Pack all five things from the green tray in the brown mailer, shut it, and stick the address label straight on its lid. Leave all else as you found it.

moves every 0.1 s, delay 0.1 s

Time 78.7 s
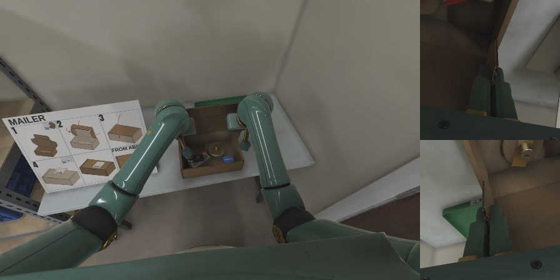C554 R528634360494589545401499488003e550608269 L475633352492589545402502479003e441604269

R502516487519500504500 L503514488519500504500
R502516488519500504500 L502515489519500504500e480506480
R502517489518500503500 L502515490519500503500e482504483
R502516491518500503500 L501515491518500503500
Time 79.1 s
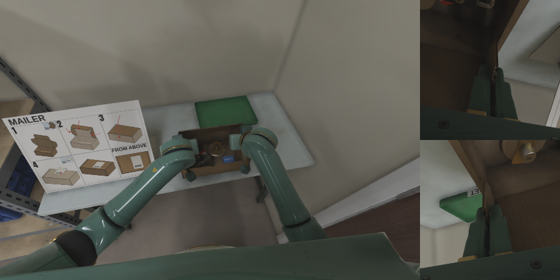C554 R529641354489570571401497488003e566614249 L476640346488570570402503479003e430608257

R501516492517500503500 L501515492516500503500
R501513493513500502500 L501512494512500503500
R501509495509500502523 L501508496509500502523
R500505497e503500494 L501504498
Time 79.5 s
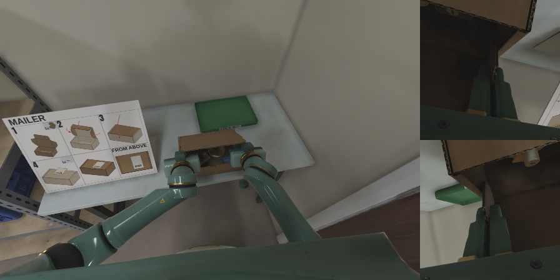C554 R529646352487552584401496487003e569614240 L476645344485553584402504480005e428610252

hold
L500500500
R500499500 L500499499
R500496497499498499500 L501495496500503501500
